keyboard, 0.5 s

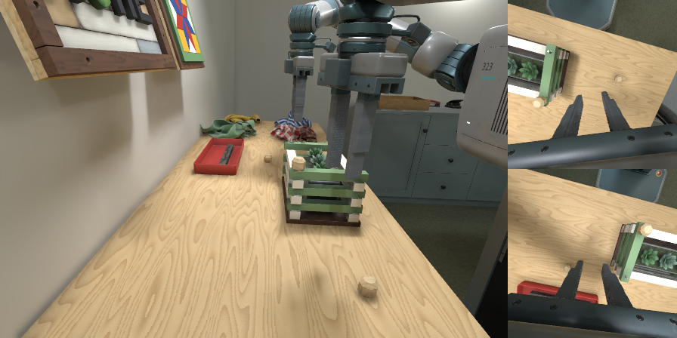R 133 151 858, 0 100 -1, 4 -1 -100, 40. L 146 152 429, 0 100 1, 35 1 -94, 40. Base. Camera 1127, 1 35 94, 100 -3 0

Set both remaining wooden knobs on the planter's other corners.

R> a56 f67 w58 q46 L> d25 f67 s63 q53
